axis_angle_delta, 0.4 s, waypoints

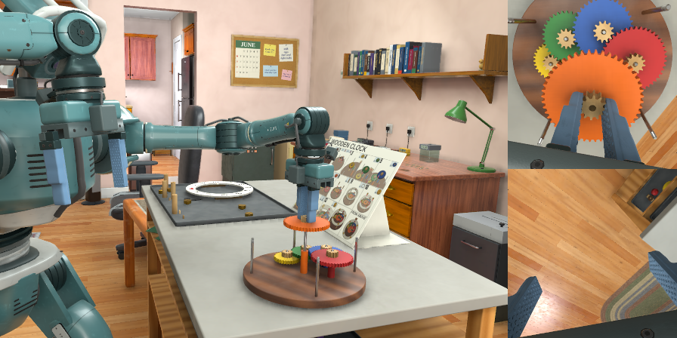R 363 -199 283, 12 0 -99, 0 100 0, 110. L 570 237 155, 0 0 -100, 81 -58 0, 21. Base. Camera 794 -694 424, -35 92 -17, 93 36 3

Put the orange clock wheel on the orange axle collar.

left position: -0.1 0.0 -0.6; gripper: 0.0
base: 0.0 0.0 0.0
